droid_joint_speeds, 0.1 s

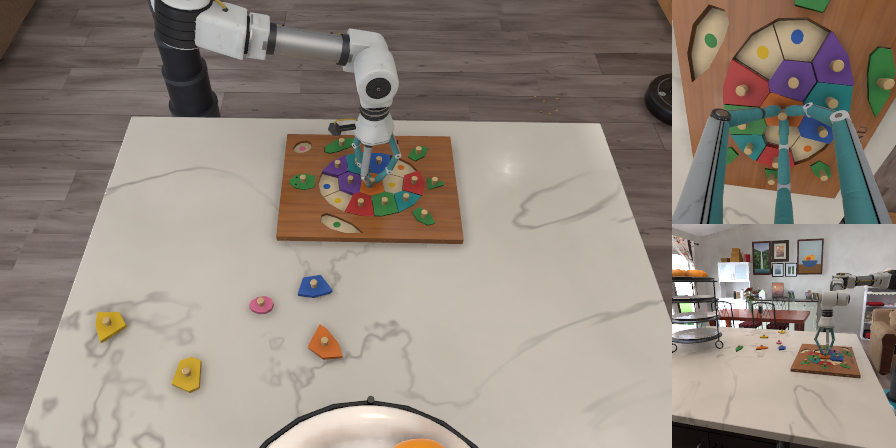R joints 74 88 -87 79 92 -75 -65, 396 -750 33, 2 -1 -100, 56 83 0, 8, tips 0 -12 199, 8 4 199, -10 5 199. Torso joints 447. Base. Camera 114 -1564 1013, 14 58 -80, 97 -24 0

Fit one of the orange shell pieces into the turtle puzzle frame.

[0.00, 0.00, 0.00, 0.00, 0.00, 0.00, 0.00, 1.00, 0.010, -0.069, 0.020, 0.070, 0.040, 0.040, -0.089, 0.051, 0.049, 0.000, 0.000, 0.000, 0.00]
